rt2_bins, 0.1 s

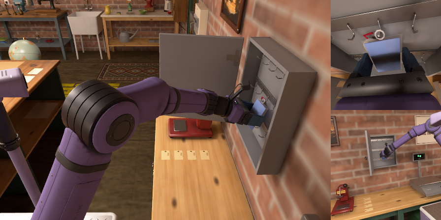R 841 398 438, 95 8 -31, 9 -100 1, 74. Camera 531 -262 889, 1 84 -55, 100 -1 0

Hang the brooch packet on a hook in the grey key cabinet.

0 130 128 126 128 124 126 75
